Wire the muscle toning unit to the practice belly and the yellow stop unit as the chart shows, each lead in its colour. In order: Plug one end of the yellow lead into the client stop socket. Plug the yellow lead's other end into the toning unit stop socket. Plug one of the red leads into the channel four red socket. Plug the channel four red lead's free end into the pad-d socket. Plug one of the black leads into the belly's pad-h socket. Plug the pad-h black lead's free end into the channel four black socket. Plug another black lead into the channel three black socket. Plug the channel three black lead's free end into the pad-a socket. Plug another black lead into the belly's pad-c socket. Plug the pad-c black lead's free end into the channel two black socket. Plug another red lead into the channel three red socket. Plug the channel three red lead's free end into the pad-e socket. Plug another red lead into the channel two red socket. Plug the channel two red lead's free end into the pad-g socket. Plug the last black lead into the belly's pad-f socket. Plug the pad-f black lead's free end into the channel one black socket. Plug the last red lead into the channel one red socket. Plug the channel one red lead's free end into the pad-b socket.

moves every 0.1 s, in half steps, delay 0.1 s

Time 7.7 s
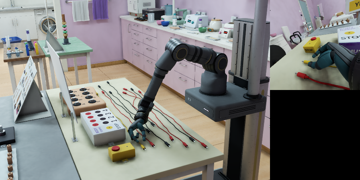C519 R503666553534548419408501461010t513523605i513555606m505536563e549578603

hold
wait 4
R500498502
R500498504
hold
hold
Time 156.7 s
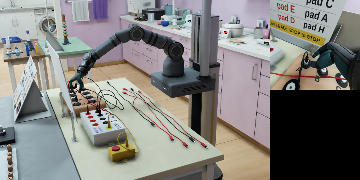C519 R417641661515588455407498464009t514525604i513555605m505538556e504567702

R556466656581508527500m500498504
R560482664587506529500t499499500m500500502
R562496666585502531500m500500502
R562506666585498531500
R560514664579496529500
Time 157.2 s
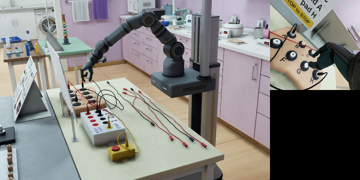C519 R428638695493599510406497466010t513524604i513556605m506537561e521550701

R560520666573496527500m500500502
R558526664565496524500
R556528664555496522500
R552532660547496518500
R550536658538496513500
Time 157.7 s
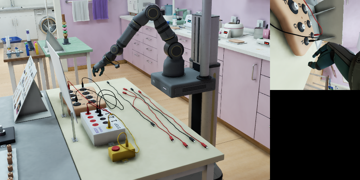C519 R439642730476582551408496462010t513524604i513555605m506537562e526544713

R550546658528498507500
R548554658520500503500
R541564648
R533572631504500498500
R521568595
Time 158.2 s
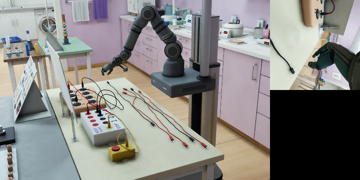C519 R448653762473574562408499461010t513524604i513555605m506537562e521549728

R510556560498500498500
R501534528
hold
hold
R500500500
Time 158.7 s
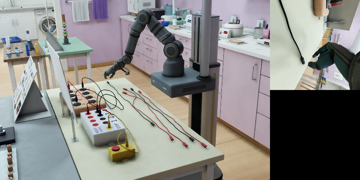C519 R449660769474575561408499461010t513524604i513555605m506537562e517554734

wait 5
R500500498
hold
hold
hold
R498500504504500500500
R496504508510500502500
R494516514520502507500
